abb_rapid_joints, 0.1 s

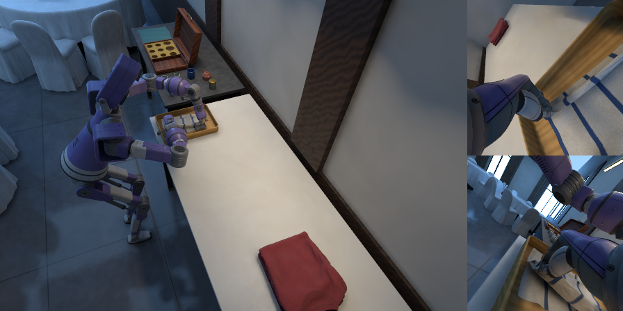R joints 108 29 -103 115 61 -16 12, 385 137 56, 4 42 -91, 6 90 42, 0, tips 16 40 125, 21 51 126, 3 47 124, -13 47 122. L joints 107 33 -79 76 91 -68 -57, 605 109 57, 22 22 -95, 2 97 23, 0, tips 14 -43 124, 22 -50 125, 9 -55 127, -13 -47 121. Torso joints 380. Base. Camera 197 -1350 1416, 27 61 -75, 93 -37 4
T_ROB_R: MoveAbsJ [108.3,29.1,-102.8,115.3,61.5,-16.5,11.9], vmax, fine, tool0;
T_ROB_R: g_MoveTo 0.0;
T_ROB_R: Set_thumb [15.6,39.8,124.7];
T_ROB_R: Set_index [21.4,50.7,125.8];
T_ROB_R: Set_middle [3.2,46.6,124.3];
T_ROB_R: Set_ring [-12.8,46.5,121.8];
T_ROB_L: MoveAbsJ [107.4,33.2,-78.6,76.5,91.0,-68.4,-56.9], vmax, fine, tool0;
T_ROB_L: g_MoveTo 0.0;
T_ROB_L: Set_thumb [13.7,-42.8,124.3];
T_ROB_L: Set_index [21.9,-49.7,125.3];
T_ROB_L: Set_middle [9.3,-54.8,127.0];
T_ROB_L: Set_ring [-12.9,-47.1,121.2];
Set_torso [379.8];
Set_base [0.0,0.0,0.0];

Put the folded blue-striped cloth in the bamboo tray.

T_ROB_R: MoveAbsJ [108.4,29.4,-103.3,115.1,62.0,-15.6,11.4], vmax, fine, tool0;
T_ROB_R: Set_thumb [21.3,82.1,99.7];
T_ROB_R: Set_index [18.0,23.3,110.9];
T_ROB_R: Set_middle [4.9,36.4,117.7];
T_ROB_R: Set_ring [-12.7,46.4,121.7];
T_ROB_L: MoveAbsJ [107.3,32.9,-78.7,76.2,90.9,-68.5,-56.8], vmax, fine, tool0;
T_ROB_L: Set_thumb [21.5,-83.7,100.0];
T_ROB_L: Set_index [18.0,-26.3,112.2];
T_ROB_L: Set_middle [4.6,-38.3,118.0];
T_ROB_L: Set_ring [-12.9,-47.0,121.1];
Set_base [0.0,-0.2,0.0];
